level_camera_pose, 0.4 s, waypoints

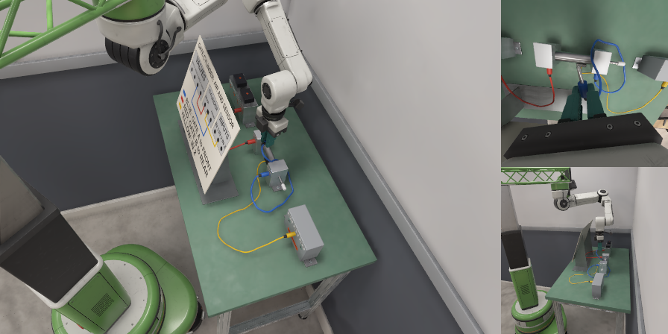R 121 855 714, -1 100 0, 59 0 -81, 14. Base. Camera 1051, 6 81 58, 100 -8 0
R530714428499600500559500419014 B500500500

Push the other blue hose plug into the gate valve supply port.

R530692431500600500555500417000
